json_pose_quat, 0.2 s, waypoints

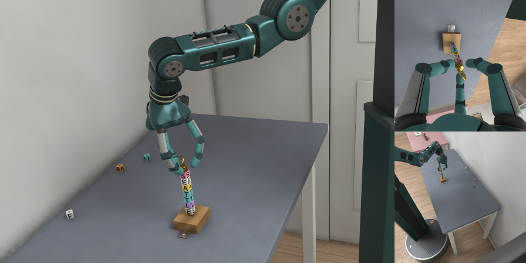R -15 501 158, -23 -14 -96, -83 -49 27, 27, tips 0 -22 152, 19 11 153, -19 11 153. Camera -872 530 644, 90 -7 -43, -14 -98 -12
{"arm": {"position": [-0.015, 0.501, 0.158], "rotation": [0.117, 0.861, -0.491, -0.067], "gripper": 0.027, "thumb": [0.000, -0.022, 0.152], "index": [0.019, 0.011, 0.153], "middle": [-0.019, 0.011, 0.153]}}

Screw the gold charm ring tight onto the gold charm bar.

{"arm": {"position": [-0.015, 0.500, 0.158], "rotation": [0.127, 0.954, -0.268, -0.039], "gripper": 0.028, "thumb": [0.000, -0.021, 0.152], "middle": [-0.020, 0.011, 0.152]}}
